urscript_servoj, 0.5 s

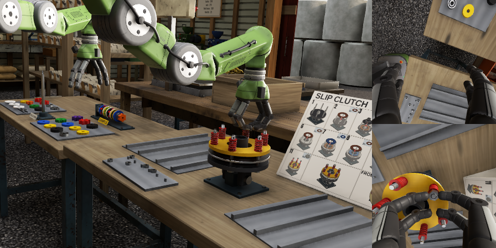R joints 15 36 11 60 130 135 150, 617 -335 977, 0 0 -100, 82 -58 0, 14, tips 18 -16 131, 18 15 131, -18 11 130, -18 -12 129. L joints 15 38 40 23 136 125 -60, 645 348 1035, 0 0 -100, 100 -3 0, 126, tips 19 74 147, 18 -74 147, -18 -74 146, -18 74 147. Torso joints 816. Base. Camera -482 -799 1250, 83 52 -22, 54 -84 6
servoj([0.2537, 0.6333, 0.1869, 1.0391, 2.2673, 2.3526, 2.6247]) # right
rq_move(226) # right
set_thumb([0.018, -0.016, 0.131]) # right
set_index([0.018, 0.015, 0.131]) # right
set_middle([-0.018, 0.011, 0.130]) # right
set_ring([-0.018, -0.012, 0.129]) # right
servoj([0.2623, 0.6569, 0.7028, 0.3928, 2.3786, 2.1812, -1.0559]) # left
rq_move(0) # left
set_thumb([0.019, 0.074, 0.147]) # left
set_index([0.018, -0.074, 0.147]) # left
set_middle([-0.018, -0.074, 0.146]) # left
set_ring([-0.018, 0.074, 0.147]) # left
set_torso([0.816])
set_base([0.000, 0.000, 0.0000])

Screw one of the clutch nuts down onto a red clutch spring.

servoj([0.2554, 0.6378, 0.1881, 1.0287, 2.2708, 2.3488, 2.5832]) # right
rq_move(229) # right
set_thumb([0.018, 0.073, 0.148]) # left
set_index([0.018, -0.073, 0.147]) # left
set_middle([-0.018, -0.075, 0.146]) # left
set_ring([-0.018, 0.075, 0.146]) # left
set_base([0.000, 0.000, -0.0001])
